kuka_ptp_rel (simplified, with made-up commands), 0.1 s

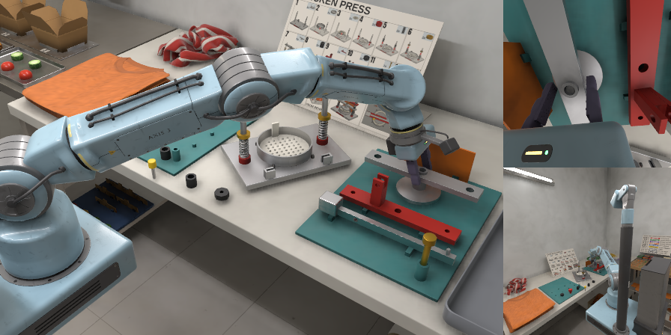R joints 42 67 19 46 -59 72 -130, 636 -471 910, 1 -35 -94, -100 -2 0, 48. Torso joints 533. Base. Camera -251 -755 1580, 63 51 -59, 62 -78 -2

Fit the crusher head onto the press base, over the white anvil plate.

PTP_REL {A1 -0.08, A2 0.06, A3 -0.01, A4 -0.03, A5 -0.01, A6 -0.02, A7 0.08}
